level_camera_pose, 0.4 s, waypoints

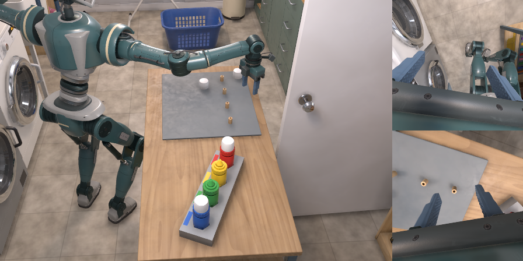R 228 1017 1371, 0 100 0, 54 0 -84, 61. L -768 940 1951, 0 100 1, 91 0 -40, 110. Base. Camera 2017, 0 68 73, 100 0 0
R557754593500600500554500416061 L308735738500600501591500460110 B500500500

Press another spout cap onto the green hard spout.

L308735738500600501591500459110 B505505552
